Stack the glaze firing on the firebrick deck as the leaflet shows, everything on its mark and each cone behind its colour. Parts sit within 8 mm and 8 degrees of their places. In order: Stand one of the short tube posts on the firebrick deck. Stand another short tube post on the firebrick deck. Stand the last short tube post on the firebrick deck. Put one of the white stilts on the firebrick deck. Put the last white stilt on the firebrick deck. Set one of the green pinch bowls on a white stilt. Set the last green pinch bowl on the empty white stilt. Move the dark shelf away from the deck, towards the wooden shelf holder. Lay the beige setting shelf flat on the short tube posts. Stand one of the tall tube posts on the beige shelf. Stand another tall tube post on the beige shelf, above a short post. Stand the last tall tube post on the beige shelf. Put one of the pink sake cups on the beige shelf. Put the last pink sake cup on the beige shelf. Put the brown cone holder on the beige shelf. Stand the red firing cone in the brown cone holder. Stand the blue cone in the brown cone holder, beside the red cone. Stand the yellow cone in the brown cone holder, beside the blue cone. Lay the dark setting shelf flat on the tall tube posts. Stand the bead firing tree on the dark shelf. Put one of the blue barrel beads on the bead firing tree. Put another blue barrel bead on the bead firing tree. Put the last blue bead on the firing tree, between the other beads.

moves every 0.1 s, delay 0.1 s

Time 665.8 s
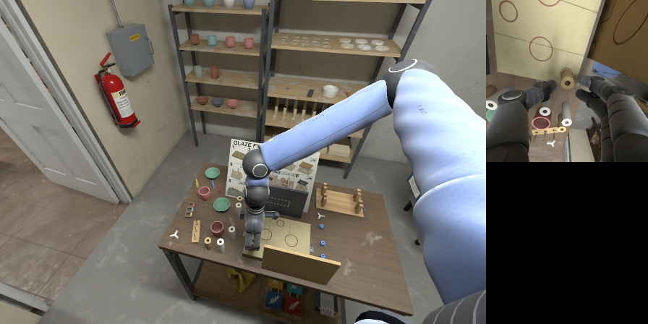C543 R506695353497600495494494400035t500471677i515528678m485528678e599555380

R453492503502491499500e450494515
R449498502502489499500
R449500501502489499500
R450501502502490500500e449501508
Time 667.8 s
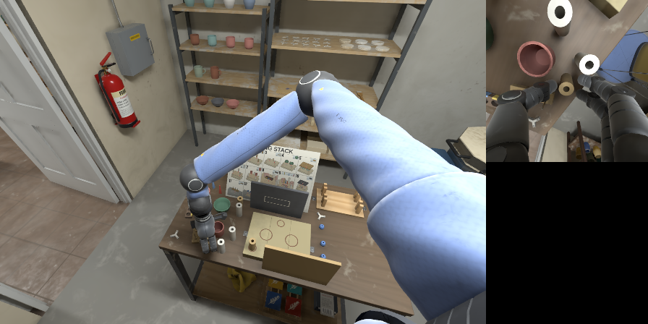C543 R464710358500600500525500403035t500470677i515528678m485528678e548565387

R500501498
hold
hold
Rt500505500i500496500m500495500
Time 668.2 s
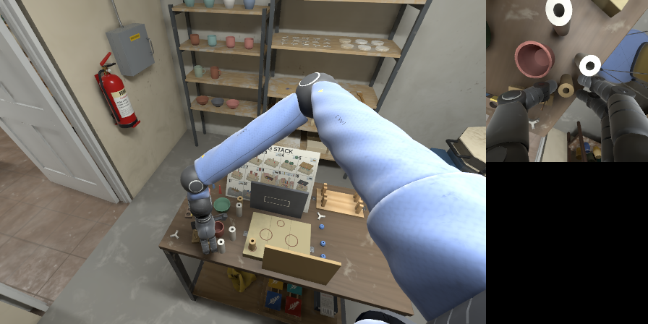C543 R464710357500600500525500403035t500470677i515528678m485528678e548566387

hold
Rt500505500i500496500m500495500
Rt500505500i500496500m500495500
Rt500505500i500496500m500495500
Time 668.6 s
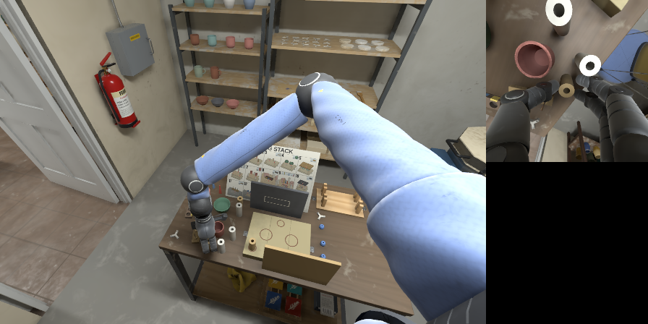C543 R464710357500600500525500403026t500475677i515525678m485523678e548566387

Rt500505500i500496500m500495500
Rt500500499i500496500m500499500
Rt500499499i500496500
Ri500496500
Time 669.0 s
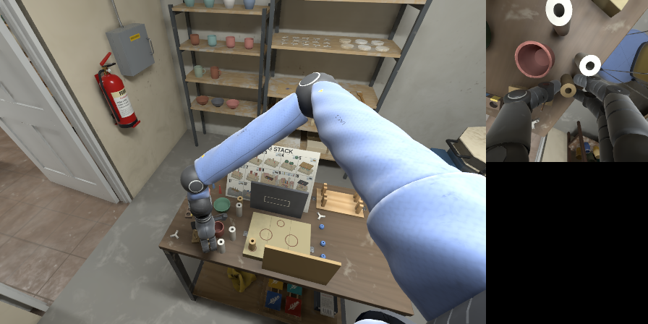C543 R464710357500600500525500403020t500478677i515520678m485521679e548566387

Ri500496500
Ri500496500
Rt500499500i500496500
Ri500496500
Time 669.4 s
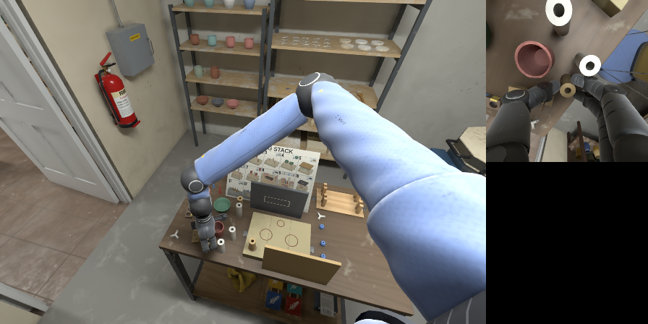C543 R464710357500600500525500403019t500477676i515516678m485521679e548566387

Ri500495500
Ri500495500
Ri500499500m500499500
Rt500506498i500497498m500494498
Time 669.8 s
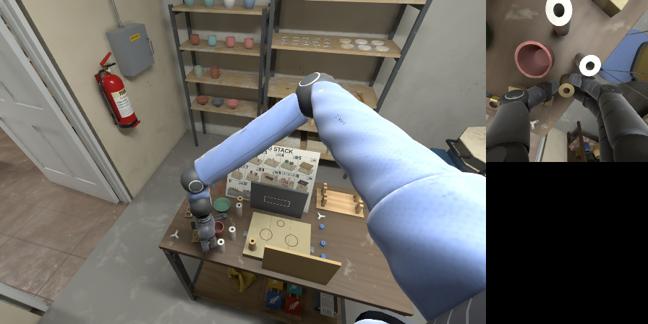C543 R464710357500600500525500403019t500475676i515512678m485521678e548566387

Rt500510497i500495497m500492497
Rt500509497
Rt500509497i500493497m500493498
Rt500511496i500492497m500492497
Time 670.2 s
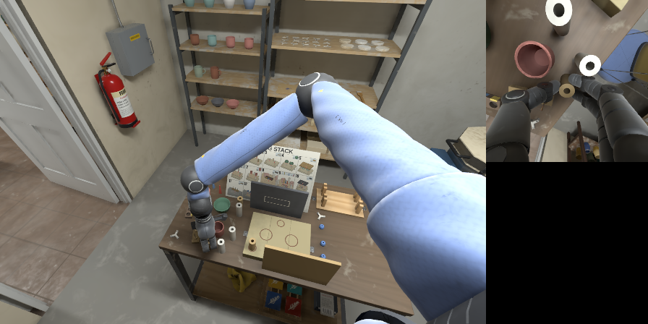C543 R464710357500600500525500403015t500477676i515512677m485518678e548566387

Rt500512496i500491497m500491497
hold
R499497499i500491496m500490497
R499492499
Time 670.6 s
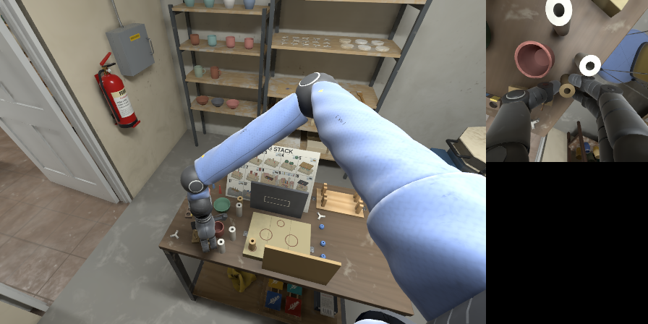C543 R464710357500600500525500403014t500478676i515511678m485518678e548566387

R500484499
R501475500501503500500
R504467503501507500500e513478502
R511466507500512500500e521479501
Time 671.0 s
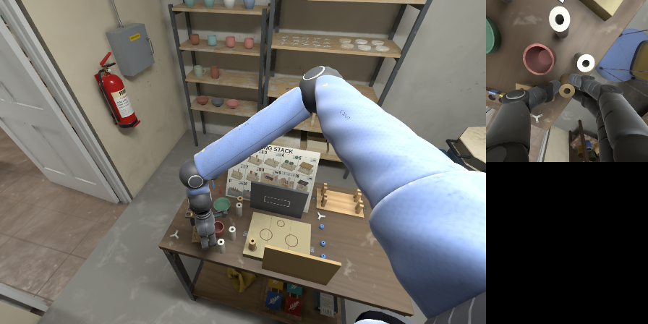C543 R465703358500600501522501403014t500478676i515511677m485518678e550562387

R518470511500516500500t500513495i500490496e532482501
R524475513500518500500t500515495i500489496m500488496
R527481514499519500500t500517494i500488495m500487495
R531486513499519500500t500517493i500487494m500486494e540492497
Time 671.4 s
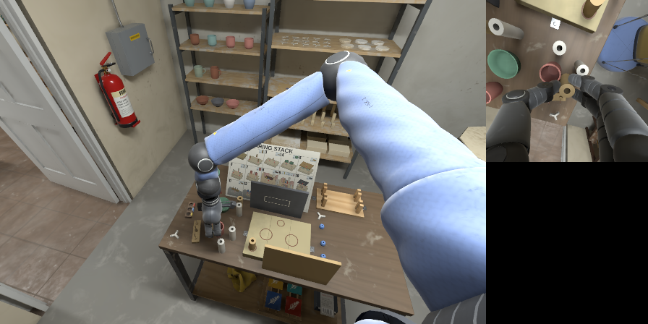C543 R473690363499600501498501400014t500478676i515511677m485518678e561553387

R533489510500518500500
R534492508500518500500m500486495
R534497508500518500500t500512496i500491497m500490497
R534499508500519500500t500513495i500490496m500489496
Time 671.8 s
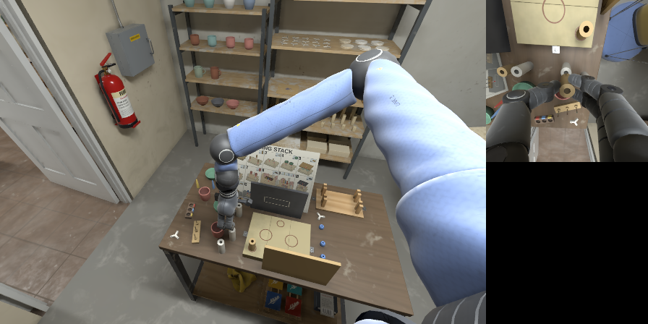C543 R487688367498600500471500404013t500478676i515511677m485518678e578552385

R535500507500519500500t500511496i500491497m500490497e539501490
R535501507500518500500t500512495i500490496m500489496e538500489
R535502508500518500500t500514494i500488495m500488495e540503488
R535502508500518500500t500513495i500489495m500489496e539503486
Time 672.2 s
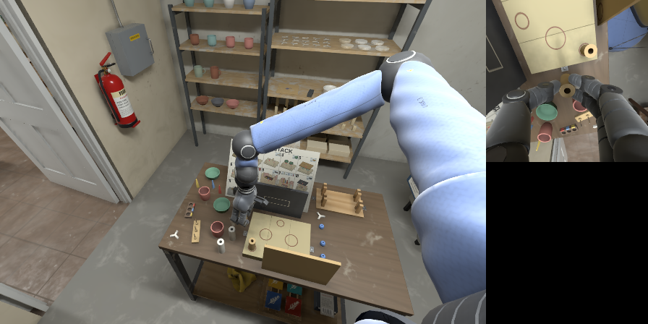C543 R502688371498600501446499416014t500478676i515512678m485518678e595551381

R535502508500518500500t500511496i500491496m500490496e539504485
R533502507500518500500e538505484
R534502507499519500500e538504483
R534502507499518500500e536501483
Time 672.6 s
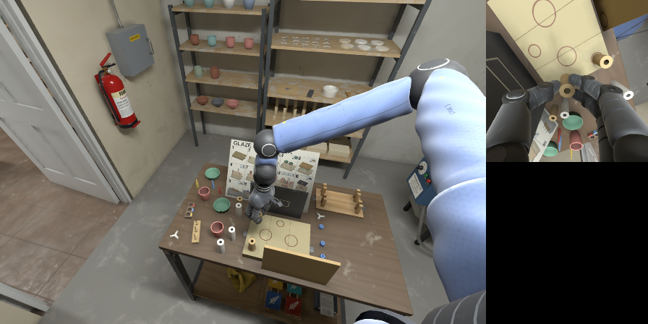C543 R517690375497600501425498434014t500478676i515511678m485518678e611555374

R535504507500518500500e537504481
R534502508500519500500e536504480
R534504507500518500500e533504480
R530507507500516500500e529505482
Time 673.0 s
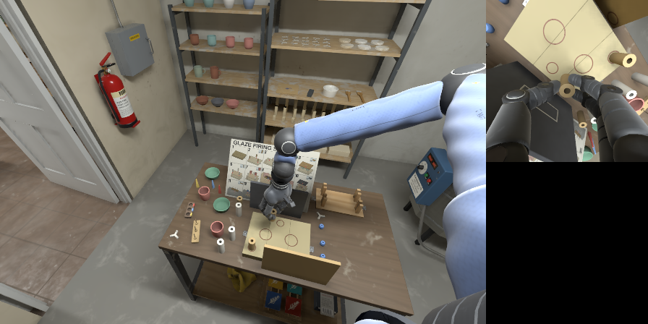C543 R532691379496600500410497458014t500478676i515511678m485518678e626554367

R525511505500513500500e523507485
R516516502500509500500e512510491
R507516501
R501510500500501500500t500512495i500490496
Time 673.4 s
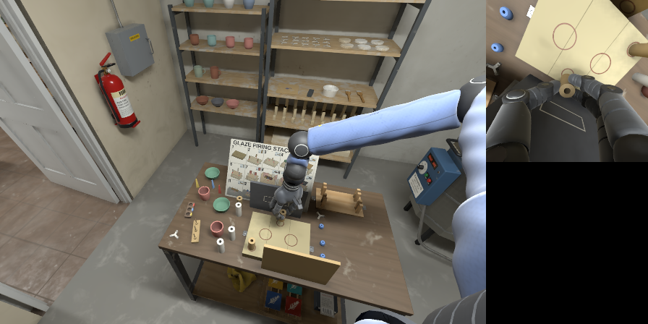C543 R541697381496600501404496474014t500478676i515511678m485518678e634557361

Rt500511496i500491496
Rt500512496i500490496
hold
hold
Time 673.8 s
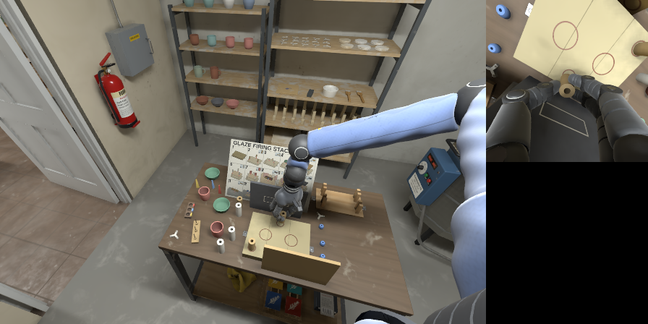C543 R542699381496600500404496474014t500478676i515511678m485518678e635558361

R498500497t500513495
R496501496500501500500
R495501496
R496501496
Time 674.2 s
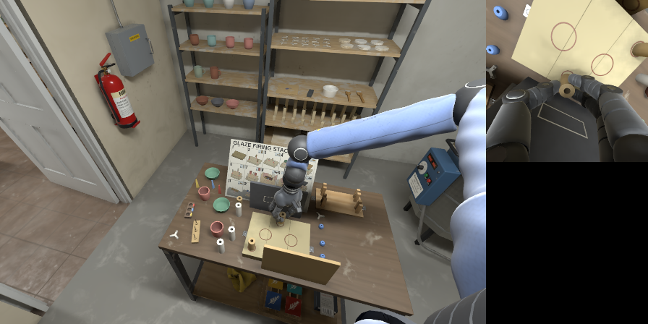C543 R541700380496600500403496475014t500478676i515511678m485518678e634559361

R498503497
R499503498
R500502499
R500501498
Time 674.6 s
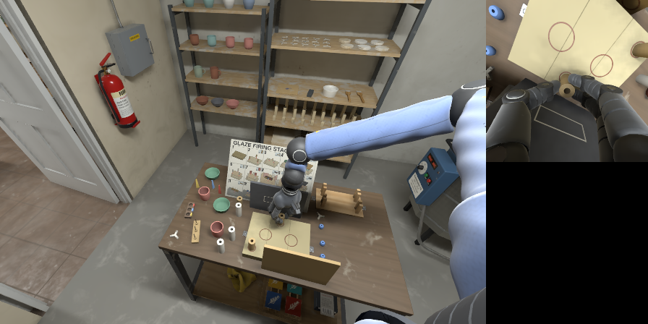C543 R540701380496600500403496475014t500478676i515511678m485518678e633560362

R499501498
R499501499
R499501499
hold
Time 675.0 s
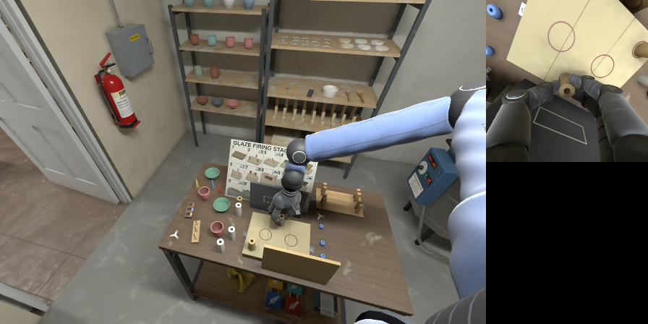C543 R540703380496600500403496475014t500478676i515511678m485518678e633561362

R499498499t500514494i500489495m500489496
hold
hold
Rt500514495
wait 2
Rt500508497i500494498m500494498
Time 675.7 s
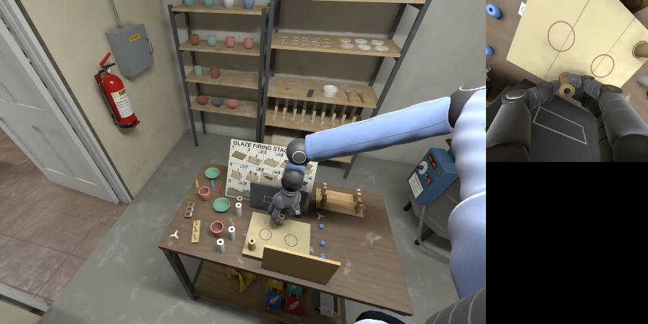C543 R540702380496600500403496475014t500478676i515511677m485518678e633561362

Rt500501500i500499500m500499500
Rt500499500i500501500m500501500
Rt500498500i500503500m500503500
R500499498t500497500i500504500m500504500
Rt500495500i500509500m500506500
Rt500495500i500512500m500505500
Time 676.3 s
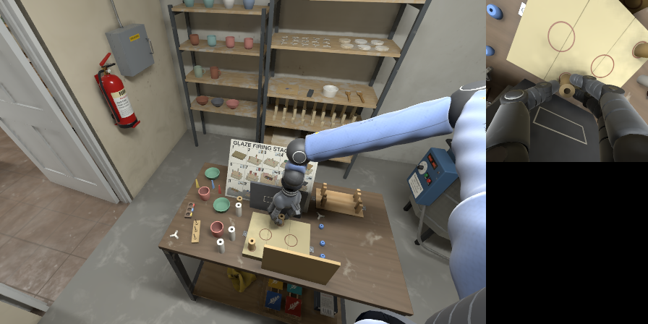C543 R540703380496600500403496475021t500475676i515515678m485521678e633561362

Rt500498500
Rt500501500i500506500
hold
hold
hold
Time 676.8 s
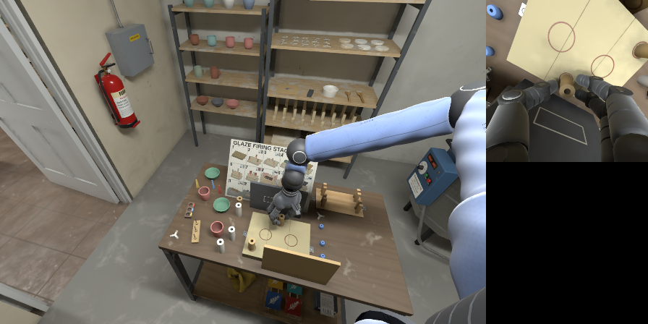C543 R540703380496600500403496475030t500473676i515526678m485526678e633561362

R499489499t500497500i500503500m500503500
R498479500
R491471502499500500500
R482470505499500499500
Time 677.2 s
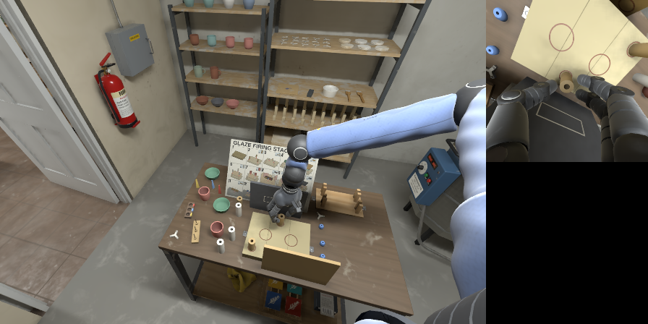C543 R540697380495600500403496475035t500470676i515528678m485528678e634559361

R469473510498500498500e473487519
R458479513497500498500e460488526
R452482516497500498500e454492528
R452485515497500498500e453494525
